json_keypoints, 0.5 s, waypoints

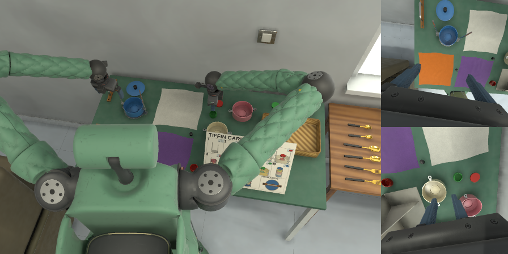R 692 -268 206, 1 0 -100, 99 -16 1, 34. L 673 233 348, 13 -4 -99, -28 -96 0, 110. Base. Camera -306 -233 1672, 51 5 -86, 2 -100 -5
{"right": {"points": [691.0, -268.7, 326.1, 665.1, -264.1, 206.0, 718.6, -272.5, 206.3]}, "left": {"points": [657.8, 237.3, 467.4, 655.2, 170.3, 348.5, 691.6, 295.1, 348.4]}, "base": [0.0, 0.0, 0.000]}

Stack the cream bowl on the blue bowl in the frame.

{"right": {"points": [686.3, -298.0, 191.2, 659.6, -293.6, 71.2, 713.2, -301.4, 71.2]}, "left": {"points": [658.4, 237.6, 466.9, 655.8, 170.4, 348.1, 692.2, 295.2, 347.9]}, "base": [0.0, -0.1, -0.001]}
